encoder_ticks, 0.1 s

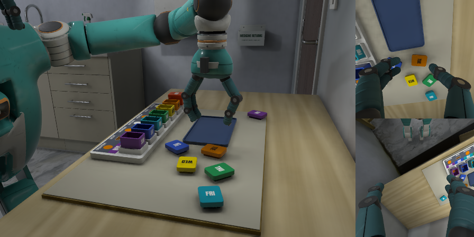R joints 153 54 -77 99 131 -101 -6, 370 -36 307, 0 0 -100, 0 100 0, 126, tips 0 -75 146, 12 74 147, -12 74 147. L joints 98 79 -55 89 -85 101 47, 547 343 95, 0 0 -100, 98 22 0, 59, tips 0 39 145, 12 -38 147, -12 -38 147. Torso joints 384. Base. Camera 923 -162 310, -65 69 -33, 73 68 -3
3791,2661,1170,3173,3543,895,1978,126,0,-75,146,12,74,147,-12,74,147,3159,2948,1426,3064,1079,3195,2582,59,0,39,145,12,-38,147,-12,-38,147,384,0,0,2048

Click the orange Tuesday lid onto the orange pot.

3790,2661,1169,3175,3543,897,1979,126,0,-75,146,12,74,147,-12,74,147,3144,2898,1410,3025,1046,3165,2570,59,0,38,145,12,-38,147,-12,-38,147,384,0,0,2048
